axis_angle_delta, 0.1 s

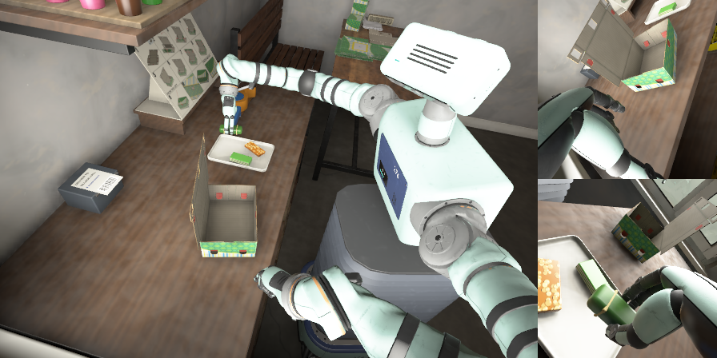R 551 -360 89, 0 1 -100, 7 100 1, 27, tips 13 19 104, 18 59 105, 3 59 105. L 425 277 168, 0 0 -100, -70 71 0, 60, tips 13 10 103, 13 -89 104, 5 -36 62. Base. Camera 485 507 725, -7 -70 -71, -100 2 8

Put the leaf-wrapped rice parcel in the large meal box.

right position: -0.1 1.3 2.2; rotation: 0.08 0.01 -1.00 9.0; gripper: 1.2; thumb: 0.1 1.5 -0.4; index: 0.0 -1.0 -0.2; middle: 0.0 -0.5 -0.1
left position: 0.0 0.0 0.0; gripper: 6.1; thumb: 0.1 0.1 0.0; index: 0.0 0.0 0.0; middle: 0.0 0.0 0.0
base: 0.0 0.0 0.0
